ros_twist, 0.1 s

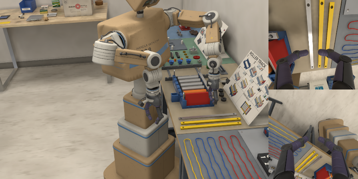R 342 -328 185, 0 0 -100, -98 18 0, 27, tips 0 -22 146, 0 21 147. L 443 84 101, 8 -9 -99, 69 -72 12, 24, tips 0 21 130, 0 -20 131. Base. Camera 1014 -1206 995, -58 65 -50, 77 64 -5

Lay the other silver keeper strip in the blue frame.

right_twist: {linear: {x: 0.000, y: 0.000, z: 0.000}, angular: {x: 0.00, y: 0.00, z: 0.00}}
right_gripper: {position: 0.027}
right_thumb: {thumb_x: 0.000, thumb_y: 0.000, thumb_z: 0.000}
right_index: {index_x: 0.000, index_y: 0.000, index_z: 0.000}
left_twist: {linear: {x: 0.001, y: 0.001, z: -0.008}, angular: {x: 0.02, y: -0.01, z: -0.03}}
left_gripper: {position: 0.025}
left_thumb: {thumb_x: 0.000, thumb_y: 0.000, thumb_z: 0.000}
left_index: {index_x: 0.000, index_y: 0.000, index_z: 0.000}
cmd_vel: {linear: {x: 0.000, y: 0.000}, angular: {z: 0.00}}
